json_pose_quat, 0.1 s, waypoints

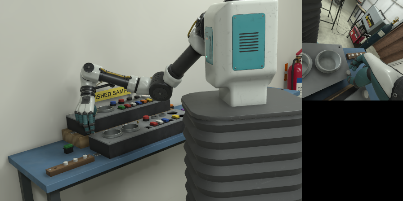R 484 -335 87, -1 2 -100, 17 99 2, 23, tips 15 27 124, 24 66 126, 7 65 125, -10 41 64, -22 39 57. Base. Camera 335 1038 535, -7 -97 -24, -99 9 -6
{"arm": {"position": [0.484, -0.335, 0.087], "rotation": [0.007, -0.083, -0.996, -0.009], "gripper": 0.023, "thumb": [0.015, 0.027, 0.124], "index": [0.024, 0.066, 0.126], "middle": [0.007, 0.065, 0.125], "ring": [-0.010, 0.041, 0.064], "little": [-0.022, 0.039, 0.057]}, "base": [0.000, 0.000, 0.000]}

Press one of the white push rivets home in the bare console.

{"arm": {"position": [0.483, -0.335, 0.091], "rotation": [0.013, -0.084, -0.996, -0.013], "gripper": 0.022, "thumb": [0.015, 0.028, 0.124], "ring": [-0.010, 0.040, 0.065], "little": [-0.021, 0.039, 0.058]}}
